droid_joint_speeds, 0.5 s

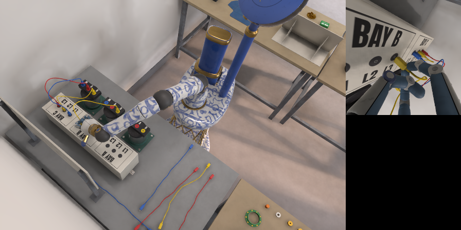R joints 16 57 -25 61 -37 58 98, 529 -478 173, -24 -76 -60, -19 -57 80, 21, tips 0 28 100, 10 11 143, -9 10 142. Torso joints 512. Base. Camera 963 143 1488, -47 -13 -87, -41 91 8

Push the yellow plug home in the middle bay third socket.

[0.00, -0.02, 0.00, -0.01, 0.01, 0.02, -0.02, 0.96, 0.000, -0.002, -0.006, 0.000, 0.000, 0.000, 0.000, 0.000, 0.000, -0.001, 0.000, 0.000, 0.000]
